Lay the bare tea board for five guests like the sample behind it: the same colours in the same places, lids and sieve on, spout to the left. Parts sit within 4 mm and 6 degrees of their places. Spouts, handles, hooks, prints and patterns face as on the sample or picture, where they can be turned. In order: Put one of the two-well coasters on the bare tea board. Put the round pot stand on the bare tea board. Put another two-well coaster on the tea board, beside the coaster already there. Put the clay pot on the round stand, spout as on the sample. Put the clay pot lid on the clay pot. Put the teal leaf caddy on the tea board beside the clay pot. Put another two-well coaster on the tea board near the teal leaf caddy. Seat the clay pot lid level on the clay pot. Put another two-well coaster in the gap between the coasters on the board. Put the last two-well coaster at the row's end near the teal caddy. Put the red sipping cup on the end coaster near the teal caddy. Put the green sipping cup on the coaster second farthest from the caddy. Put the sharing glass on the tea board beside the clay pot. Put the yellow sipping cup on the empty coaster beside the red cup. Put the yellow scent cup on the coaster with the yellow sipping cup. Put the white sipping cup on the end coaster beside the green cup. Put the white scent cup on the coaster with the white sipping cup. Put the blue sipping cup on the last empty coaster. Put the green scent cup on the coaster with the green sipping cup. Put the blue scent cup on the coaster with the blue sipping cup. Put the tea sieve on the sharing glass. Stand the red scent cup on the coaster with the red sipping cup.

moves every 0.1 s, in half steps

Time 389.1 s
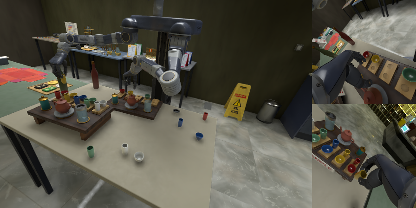C529 R358581470500600500483500401021t515527624i524563625m506564626r490543556l478541551e386537569 L463598488499600501569501428063t516492625i524415625m506415626r490459565l478461558e525555405

R582492523500466500500 L525490400497462499500l501500501
R582498523499464498500e516510524 L525494400497464499500l501500501e616468493
R582506522499464498500 L525498400500464500500e614464505
R580510522502466499500 L522504399500462500500e610472517
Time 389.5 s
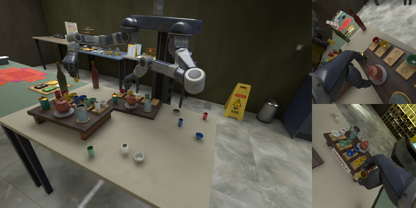C529 R375581475499600499510499401021t515528624i524563625m506564626r490543556l478541551e390540575 L468597466500600500587500450063t515492625i524415625m506415626r490459566l479461559e552549404

R580512524502466499500t500513497 L522506399500462500500
R580516524500464500500 L524508398499462498500
R578520523499464498500 L525508400499462498500
R578520523501466497500e512516508 L523510401498464501500
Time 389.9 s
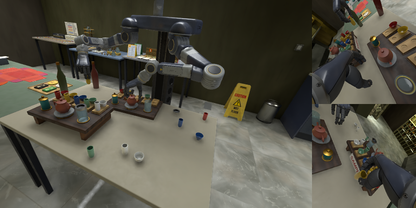C529 R391584480499600500534500406021t514527624i524562625m506564626r490543556l478541551e394544579 L473598446500600501597500474063t515492625i524415625m506415626r490459566l479461559e572545411

R578520523502466499500e509512505 L522512399498464501500
R580522522500464500500t500511497i499495498e509512505 L522514399500462500500
R578522523500464500500t500509498i499496499m501495498e508512503 L523514401500462500500
R576520524500466500500e507512502 L522514403498462501500
